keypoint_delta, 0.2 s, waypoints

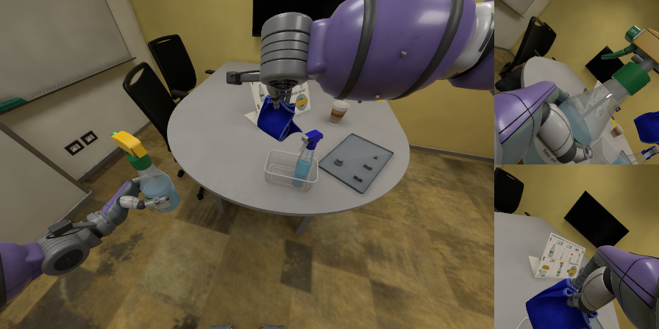R 80 214 424, 15 93 33, 14 -35 93, 3, tips 15 34 125, 21 51 126, 3 52 127, -12 47 122. L -235 387 261, 93 14 34, 34 0 -94, 61, tips 16 -11 124, 20 -88 127, 4 -86 125, -13 -88 121. Base. Head 0 48. Camera 589, 0 74 67, 100 0 0

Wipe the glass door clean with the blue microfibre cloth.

R518467438480478559477474547t507548472i496469483m503483490r500500500 L501500500494498515505497486t503451484i499520500m501521495r501507500 E500499
